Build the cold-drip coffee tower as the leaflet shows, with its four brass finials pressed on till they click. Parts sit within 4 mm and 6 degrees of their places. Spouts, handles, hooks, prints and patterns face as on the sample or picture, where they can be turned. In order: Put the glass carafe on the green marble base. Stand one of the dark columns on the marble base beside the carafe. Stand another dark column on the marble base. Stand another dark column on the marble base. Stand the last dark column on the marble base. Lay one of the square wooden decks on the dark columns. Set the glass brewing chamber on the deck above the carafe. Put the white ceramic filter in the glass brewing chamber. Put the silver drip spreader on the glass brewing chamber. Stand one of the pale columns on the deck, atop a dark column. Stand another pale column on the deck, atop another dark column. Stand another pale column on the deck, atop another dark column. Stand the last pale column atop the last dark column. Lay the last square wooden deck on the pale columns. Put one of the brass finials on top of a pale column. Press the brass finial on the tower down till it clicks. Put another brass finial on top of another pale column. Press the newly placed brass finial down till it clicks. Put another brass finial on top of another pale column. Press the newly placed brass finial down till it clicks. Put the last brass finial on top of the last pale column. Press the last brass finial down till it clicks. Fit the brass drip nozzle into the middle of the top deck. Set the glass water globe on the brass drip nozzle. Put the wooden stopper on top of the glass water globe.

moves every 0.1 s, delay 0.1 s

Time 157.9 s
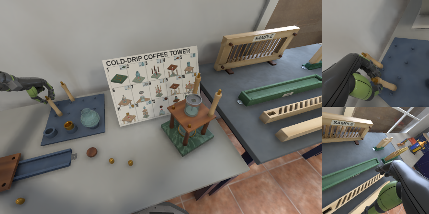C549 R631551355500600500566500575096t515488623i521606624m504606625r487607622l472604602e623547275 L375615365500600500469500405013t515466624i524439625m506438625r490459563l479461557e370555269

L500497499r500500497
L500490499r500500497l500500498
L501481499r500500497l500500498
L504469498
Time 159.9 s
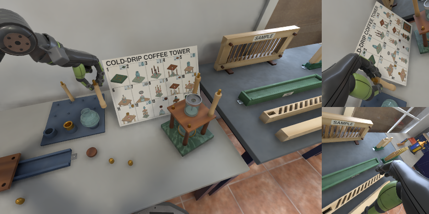C549 R631551355500600500566500575096t515488623i521606624m504606625r487607622l472604602e623547275 L451577345500600500443500418012t515466624i523440625m505439625r490457556l478458550e376542279

L553491484500506500500e522486529
L553491484500506500500e525487530
L553490484500506500500e530486531
L554490484500506499500e533486530
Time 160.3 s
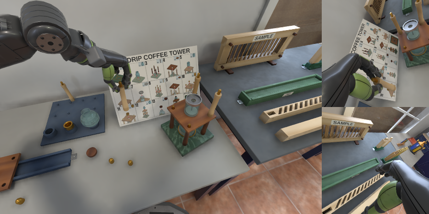C549 R631551355500600500566500575096t515488623i521606624m504606625r487607622l472604602e623547275 L474574338499600500436500423012t515466624i523440625m505439625r490457556l478458550e387536292

L553490485500506499500e535485528
L553491485500506500500
L553491484500506500500
L553491484500505499500
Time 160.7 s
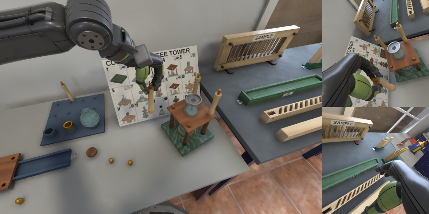C549 R631551355500600500566500575096t515488623i521606624m504606625r487607622l472604602e623547275 L497570332499600500430499429012t515466624i523440625m505439625r490457556l478458550e404530304

L552491484501504499500
L550492485501504499500e546485514
L546495486
L532503490500501500500
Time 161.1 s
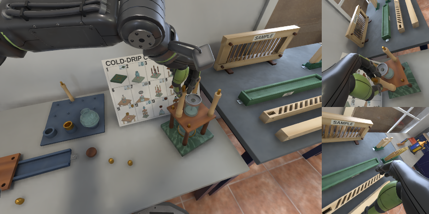C549 R631551355500600500566500575096t515488623i521606624m504606625r487607622l472604602e622547275 L519567326500600500426500433012t515466624i523440625m505439625r490457556l478458550e423524311

L517510494
L505509498
L500503499
L499499499500500499500
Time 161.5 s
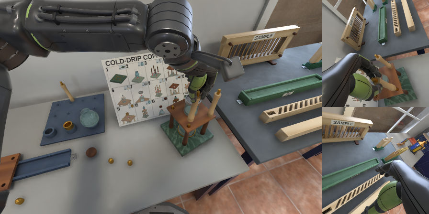C549 R631551355500600500566500575096t515488623i521606624m504606625r487607622l472604602e622547275 L524570324500600500426500433012t515466624i523440625m505439625r490457556l478458550e428525312

hold
L499500498
L497504498500500499500
L496508498500500498500
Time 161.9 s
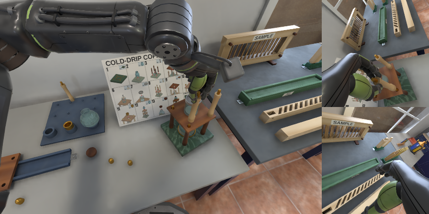C549 R631551355500600500566500575096t515488623i521606624m504606625r487607622l472604602e622547275 L524571324500600500426500433012t515466624i523440625m505439625r490457556l478458550e428525312

L497510498
L498511499500500499500
L498510499500500499500
L498508499
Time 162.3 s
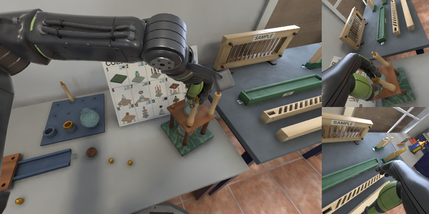C549 R631551355500600500566500575096t515488623i521606624m504606625r487607622l472604602e622547275 L523576324503600500426502433012t515466624i523440625m505439625r490457556l478458550e426529313

L499507499
L499507499
L499508499
L499508499
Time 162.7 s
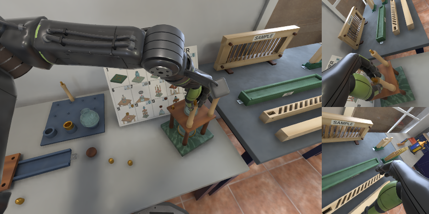C549 R631551355500600500566500575096t515488623i521606624m504606625r487607622l472604602e622547275 L523579324503600500426502433012t515466624i523440625m505439625r490457556l478458550e426531314

L499506499
Lt500482494
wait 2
L499500499t500491497i499505498m501504498
L499498499t501500500i500499500m500501500
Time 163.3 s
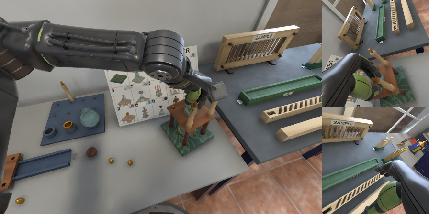C549 R631551355500600500566500575096t515488623i521606624m504606625r487607622l472604602e622547275 L523580324503600500426502433012t514466624i523440625m505439625r490457556l478458550e426531314

L499498499t500502500i500498500m500498500
L498496498t500504500i500496500m499496500
L498489498t500507500i500492500m500492500r500501502l500501501
L499482499m501493500r500502506l500501503e500488497
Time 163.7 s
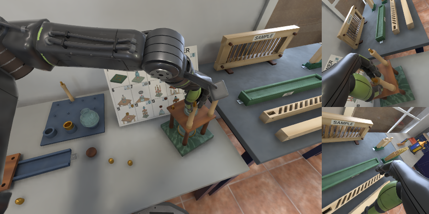C549 R631551355500600500566500575096t515488623i521606624m504606625r487607622l472604602e622547275 L523579324503600500426502433020t514470624i524436625m505435625r490457556l478459550e425530313

L498477499i500496500m501497500r500501505l501502506
L494477501r500501503l500500504
L479484508500499500500r500500502l500500502
L464494515500497500500r500500502l500500502
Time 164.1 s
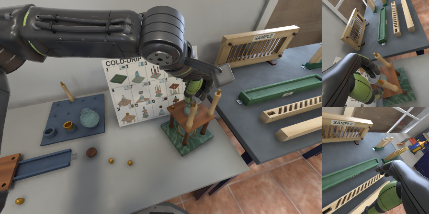C549 R631551355500600500566500575096t515488623i521606624m504606625r487607622l472604602e622547275 L521570325503600500426502433030t515475624i524431625m506431625r490459561l478460556e422526311

L454503520500495500500m500500501r500500502
L451507521500493500500r500500502
L451508521500490500500r500500502l501500502e463509484
L451508521500489500500r500500502e466507482
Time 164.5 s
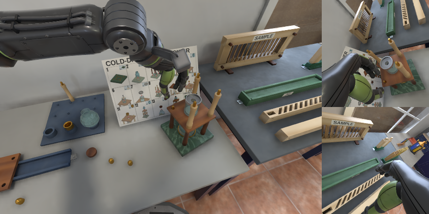C549 R631551355500600500566500575096t515488623i521606624m504606625r487607622l472604602e623547275 L502572333503600500432502427030t514475624i524431625m506431626r490459564l478460558e405531306

L451508521500489501500r500500502
L451509522500488501500l500501501
L451509522500488500500
L451508522500488500500
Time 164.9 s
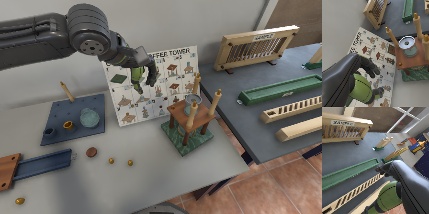C549 R631551355500600500566500575096t515488623i521606624m504606625r487607622l472604602e623547275 L482576343502600500446502416030t514475624i524431625m506431626r490459566l479461560e392536297

L451508521500489501500
L451508521500489501500e481505481
L451508521500488500500
L451507521500488500500
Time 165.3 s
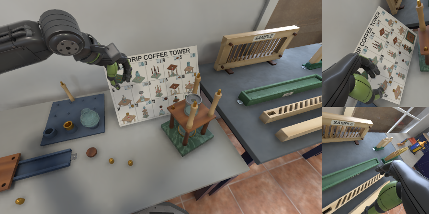C549 R631551355500600500566500575096t515488623i521606624m504606625r487607622l472604602e623547275 L461580353502600500461501408030t514475624i524431625m506431626r490459566l478461560e383539289

L451508522500489501500
L451508522500489501500
L451509522500488500500
L451508521501488500500
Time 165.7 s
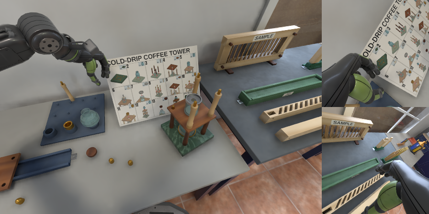C549 R631551355500600500566500575096t515488623i521606624m504606625r487607622l472604602e623547275 L440584363501600500477500403030t514475624i524431625m506431626r490459566l478461560e379543284

L451508521501488501500e495502493
L451508521500488501500
L452507522500489501500
L452509522500489500500
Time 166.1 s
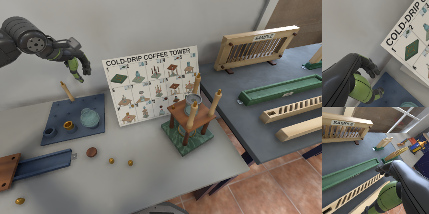C549 R631551355500600500566500575096t515488623i521606624m504606625r487607622l472604602e623547275 L419588372501600500495500400030t514475624i524431625m506431626r490459566l478461560e377545282

L452508522501488500500
L452508521501488501500
L452508521500490501500e507500510
L453511521500491501500
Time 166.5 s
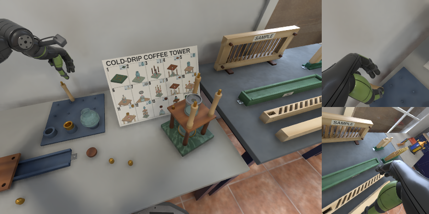C549 R631551355500600500566500575096t515488623i521606624m504606625r487607622l472604602e623547274 L399592382501600500511500401030t514475624i524431625m506431626r490459566l478461560e379546284

L458516519501493501500
L466524515501495500500
L479525509
L491521503
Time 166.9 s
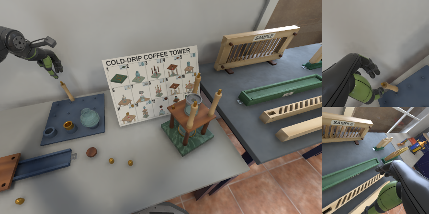C549 R631551355500600500566500575096t515488623i521606624m504606625r487607622l472604602e623547274 L382600390501600500521500402030t514475624i524431625m506431626r490459566l478461560e383550289

L499511500
hold
hold
hold
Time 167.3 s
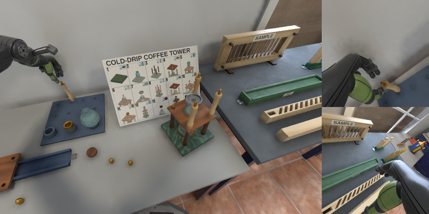C549 R631551355500600500566500575096t515488623i521606624m504606625r487607622l472604602e623547274 L381605390500600500520500402030t514475624i524431625m506431626r490459566l478461560e383551290

L500505499
L500512498
L501517498
L500518499
